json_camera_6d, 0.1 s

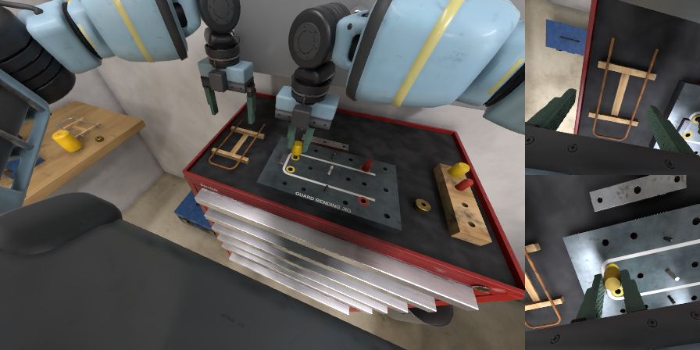R 86 -73 420, 1 63 78, 92 30 -24, 24. L -79 -162 463, 0 63 77, 92 30 -24, 100. Base. Camera 342, 0 -63 -77
{"right": {"position": [0.086, -0.073, 0.420], "rotation": [0.383, -0.721, 0.577, 0.924, 0.295, -0.244], "gripper": 0.024}, "left": {"position": [-0.079, -0.162, 0.463], "rotation": [0.383, -0.715, 0.585, 0.924, 0.296, -0.244], "gripper": 0.100}, "base": [0.000, 0.000, 0.000]}

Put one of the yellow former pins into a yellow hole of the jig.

{"right": {"position": [0.086, -0.065, 0.430], "rotation": [0.382, -0.722, 0.577, 0.924, 0.295, -0.244], "gripper": 0.001}, "left": {"position": [-0.079, -0.162, 0.463], "rotation": [0.383, -0.715, 0.585, 0.924, 0.296, -0.244], "gripper": 0.100}, "base": [0.000, 0.000, 0.000]}
